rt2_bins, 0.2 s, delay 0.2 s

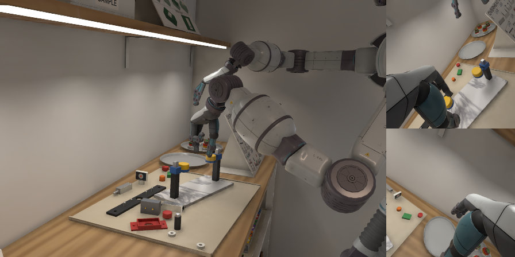R 738 -104 1130, 0 0 -100, 100 0 0, 119, tips 21 -14 152, 30 130 154, 6 130 155. L 664 276 1015, 1 2 -100, -82 57 0, 30, tips 22 -23 153, 22 -93 155, 8 -54 92. Base. Camera 340 1468 1327, 29 -94 -19, -95 -30 5

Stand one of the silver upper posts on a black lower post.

0 120 128 128 128 128 128 0 128 128 128 128 128 128 128 128 128 128 128 128 128 128 128 190 128 128 128 128 128 128 128 128 128 137 128 128
